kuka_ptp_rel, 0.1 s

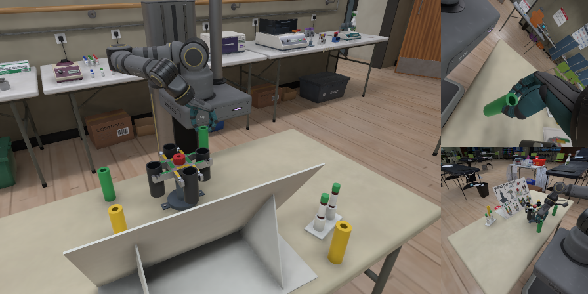R joints 120 91 92 135 -58 72 -60, 290 -91 143, 0 0 -100, 32 95 0, 25, tips 13 19 104, 18 56 106, 3 57 105. Torso joints 563. Base. Camera 1035 -455 542, -75 43 -49, 50 86 -1

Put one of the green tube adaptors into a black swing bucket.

PTP_REL {A1 -1.82, A2 -1.72, A3 3.23, A4 -2.70, A5 2.11, A6 0.50, A7 2.61}
GRIP(10.0)
